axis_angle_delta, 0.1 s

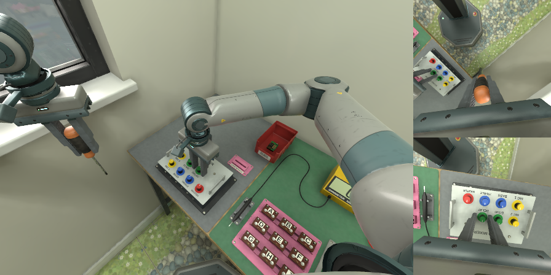R 475 -62 61, 0 0 -100, 83 56 0, 34. L 477 227 256, 1 0 -100, -3 100 0, 29. Base. Head -12 49. Camera 133 -15 629, 64 -14 -75, -21 -98 0

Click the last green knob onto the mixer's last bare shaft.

right position: 0.0 0.0 -0.1; rotation: -0.58 0.80 -0.18 0.1; gripper: 3.4
left position: -0.1 -1.3 0.1; rotation: -1.00 -0.09 0.00 1.6; gripper: 0.0
base: 0.0 0.0 0.0
head: 0.1 0.0
